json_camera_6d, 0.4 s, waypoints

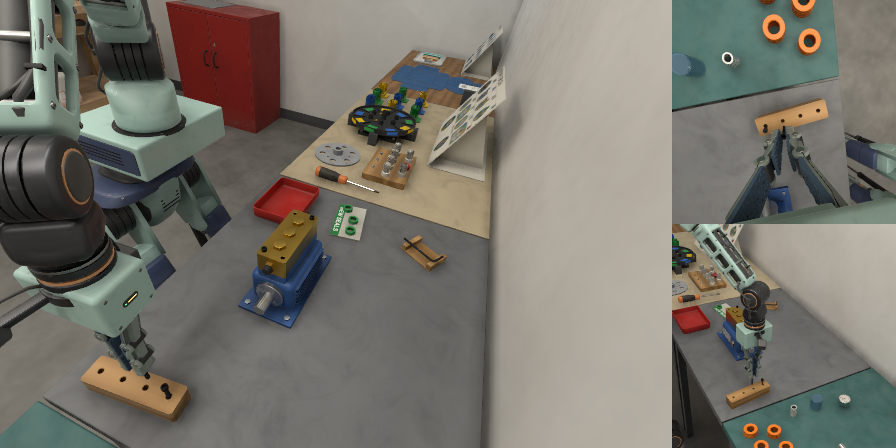R -265 177 433, -10 75 65, -95 -27 17, 9. Base. Camera 541, 10 -76 -64
{"arm": {"position": [-0.265, 0.177, 0.433], "rotation": [-0.301, 0.598, -0.743, -0.948, -0.271, 0.167], "gripper": 0.009}, "base": [0.000, 0.000, 0.000]}

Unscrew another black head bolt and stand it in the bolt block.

{"arm": {"position": [-0.269, 0.194, 0.436], "rotation": [-0.300, 0.598, -0.743, -0.948, -0.270, 0.166], "gripper": 0.006}, "base": [0.000, 0.000, 0.001]}
